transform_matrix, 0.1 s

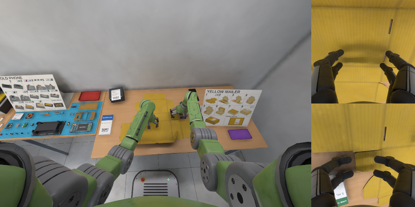R 566 -172 16, -1 23 -97, -5 97 23, 47, tips 18 -31 131, 18 32 131, -18 32 131, -18 -31 130. L 485 48 31, 0 0 -100, -5 100 0, 101, tips 19 62 147, 18 -55 148, -18 -62 147, -18 54 149. Base. Head 0 55. Camera 106 -1 857, 57 0 -82, 0 -100 0
right matrix: -0.999 -0.049 -0.006 0.566 -0.049 0.972 0.232 -0.172 -0.005 0.232 -0.973 0.016; gripper: 0.047; thumb: 0.018 -0.031 0.131; index: 0.018 0.032 0.131; middle: -0.018 0.032 0.131; ring: -0.018 -0.031 0.130
left matrix: -0.999 -0.046 0.002 0.485 -0.046 0.999 -0.002 0.048 -0.002 -0.002 -1.000 0.031; gripper: 0.101; thumb: 0.019 0.062 0.147; index: 0.018 -0.055 0.148; middle: -0.018 -0.062 0.147; ring: -0.018 0.054 0.149
base: 0.000 0.000 0.000
head: -0.001 0.960

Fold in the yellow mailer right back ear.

right matrix: -0.999 -0.049 -0.015 0.559 -0.051 0.968 0.245 -0.155 0.003 0.245 -0.969 0.005; thumb: 0.019 -0.031 0.130; index: 0.018 0.031 0.131; ring: -0.018 -0.031 0.131
left matrix: -0.999 -0.047 -0.001 0.484 -0.047 0.999 -0.001 0.054 0.001 -0.001 -1.000 0.030; gripper: 0.108; index: 0.018 -0.062 0.147; middle: -0.018 -0.063 0.146; ring: -0.018 0.061 0.147
